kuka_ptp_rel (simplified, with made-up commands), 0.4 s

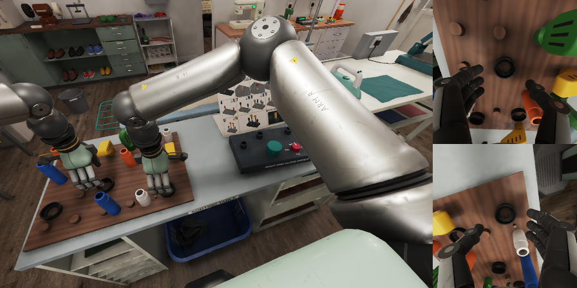R joints 110 1 -115 93 -65 18 14, 494 40 959, 1 -1 -100, -97 22 -1, 77, tips 0 -48 144, 23 46 146, 0 47 146, -23 46 146. L joints 112 35 -126 88 -67 19 -40, 592 269 960, 0 0 -100, 100 -2 0, 75, tips 0 47 145, 23 -46 147, 0 -46 146, -23 -46 146. Torso joints 750. Base. Camera 132 -25 1477, 64 -23 -73, -33 -94 0

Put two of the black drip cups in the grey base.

R: PTP_REL {A1 -1.89, A2 -1.04, A3 -0.89, A4 -1.28, A5 0.80, A6 -1.35, A7 -0.15}
R: GRIP(76.8)
L: PTP_REL {A1 -2.02, A2 0.11, A3 -0.28, A4 -0.51, A5 1.42, A6 -1.35, A7 -0.18}
L: GRIP(75.9)
